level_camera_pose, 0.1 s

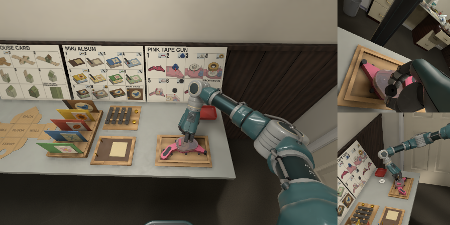R 98 630 355, -1 100 0, -36 -1 -93, 22, tips 15 30 125, 24 67 125, 6 67 125, -10 43 56, -22 42 51. Base. Head 0 52. Camera 684, 0 79 61, 100 0 0
R524657339499600500464499407022t500500500i500500500m500500500r500500500l500500500 B500500500 E500500

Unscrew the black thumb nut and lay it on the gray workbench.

R524658338499600500448499415036t500491500i500507500m500507500r500498503l500499502
